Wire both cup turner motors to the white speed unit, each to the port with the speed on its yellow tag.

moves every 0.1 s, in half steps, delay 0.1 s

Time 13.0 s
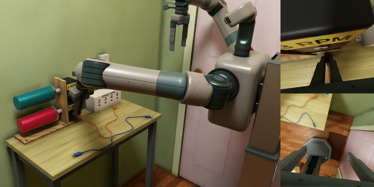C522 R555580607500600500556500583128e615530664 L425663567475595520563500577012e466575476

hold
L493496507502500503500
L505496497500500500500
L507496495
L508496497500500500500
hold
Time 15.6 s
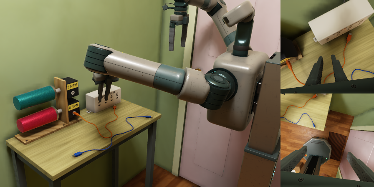C522 R554580607500600500556500583128e615529664 L459651594487596524588500547027e469566494

L569524611497536499500e520532615
L561540606497536499500e522542611
L548558598497536499500e524558605
L531566581499532498500e522558589
L517564556499526498500e517558564
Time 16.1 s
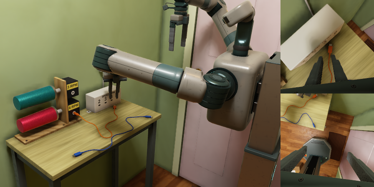C522 R555580607500600500556500583128e615529664 L470660615494597524597500524027e473574516

L505552533500518500500
L500536514501512502500
L499520506
hold
L500502500
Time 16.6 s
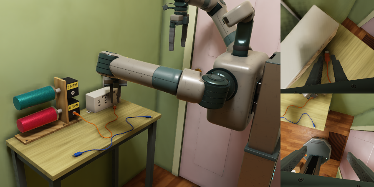C522 R555580607500600500556500583128e615529664 L470668619496597524599500515027e474580521

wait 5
L501496497
L499496496
hold
hold
hold
